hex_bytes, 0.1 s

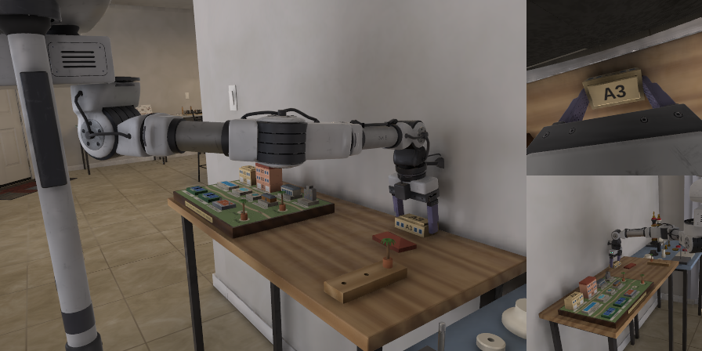R 362 336 910, 15 99 8, 47 0 -88, 89. Base. Camera 1178, -1 21 98, 100 5 0

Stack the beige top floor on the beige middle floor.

8027E87B980080080045B800800800
